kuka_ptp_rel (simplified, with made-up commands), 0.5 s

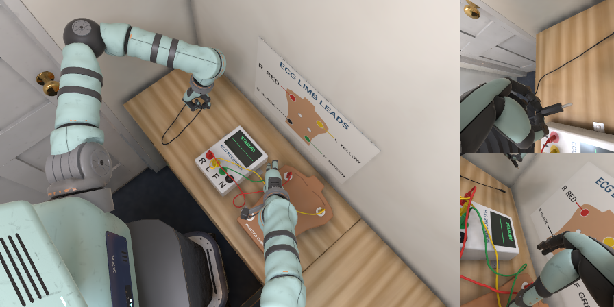R joints 107 9 -119 76 -126 3 -115, 452 189 153, 6 17 -98, 32 93 18, 81, tips 13 -10 103, 18 89 104, 3 90 105. L joints 21 98 -31 110 141 -110 -144, 310 446 191, 26 -29 -92, 92 -23 33, 0, tips 14 -31 90, 18 -44 92, 6 -38 53. Torso joints 315. Base. Camera 317 -25 1056, 5 34 -94, 97 -23 -3

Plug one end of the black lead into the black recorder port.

R: PTP_REL {A1 1.02, A2 -1.42, A3 -0.90, A4 -0.86, A5 1.28, A6 -0.55, A7 0.84}
L: PTP_REL {A1 -0.64, A2 -10.42, A3 0.56, A4 3.35, A5 13.22, A6 14.12, A7 9.93}
